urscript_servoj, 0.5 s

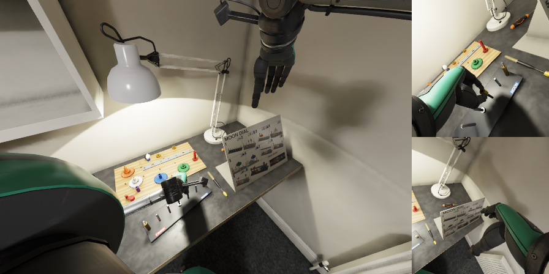R joints 119 9 -88 83 -100 89 -106, 489 86 524, 0 0 -100, 100 0 0, 96, tips 15 -12 123, 21 106 124, 4 106 125, -13 107 122, -28 104 102. L joints -21 43 -14 128 -5 -75 81, 349 290 97, 8 -7 -99, -76 -64 -2, 3, tips 17 -34 124, 16 -59 125, 6 -45 62, -10 -43 56, -22 -41 51. Torso joints 342. Base. Camera 94 41 672, 69 38 -62, 47 -88 -2
servoj([2.0700, 0.1530, -1.5359, 1.4464, -1.7523, 1.5558, -1.8505]) # right
rq_move(0) # right
set_thumb([0.015, -0.012, 0.123]) # right
set_index([0.021, 0.106, 0.124]) # right
set_middle([0.004, 0.106, 0.125]) # right
set_ring([-0.013, 0.107, 0.122]) # right
set_little([-0.028, 0.104, 0.102]) # right
servoj([-0.3669, 0.7583, -0.2378, 2.2336, -0.0853, -1.3092, 1.4161]) # left
rq_move(248) # left
set_thumb([0.017, -0.034, 0.124]) # left
set_index([0.016, -0.059, 0.125]) # left
set_middle([0.006, -0.045, 0.062]) # left
set_ring([-0.010, -0.043, 0.056]) # left
set_little([-0.022, -0.041, 0.051]) # left
set_torso([0.342])
set_base([0.000, 0.000, 0.0000])

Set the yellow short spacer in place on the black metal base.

servoj([2.0709, 0.1532, -1.5352, 1.4462, -1.7517, 1.5565, -1.8510]) # right
servoj([-0.3475, 0.7159, -0.3085, 2.1000, -0.1615, -1.2051, 1.4587]) # left
rq_move(255) # left
set_thumb([0.018, -0.046, 0.120]) # left
set_index([0.018, -0.047, 0.121]) # left
set_little([-0.021, -0.041, 0.051]) # left
set_base([0.000, 0.000, -0.0003])
